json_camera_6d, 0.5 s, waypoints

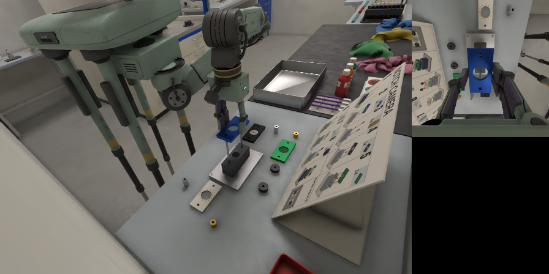R 75 -35 578, 16 75 64, -79 -30 54, 47. Base. Camera 532, -16 -75 -64
{"arm": {"position": [0.075, -0.035, 0.578], "rotation": [-0.596, 0.591, -0.544, -0.787, -0.295, 0.542], "gripper": 0.047}, "base": [0.000, 0.000, 0.000]}

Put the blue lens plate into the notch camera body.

{"arm": {"position": [0.076, -0.025, 0.586], "rotation": [-0.599, 0.585, -0.546, -0.786, -0.300, 0.541], "gripper": 0.038}, "base": [0.000, 0.000, 0.000]}
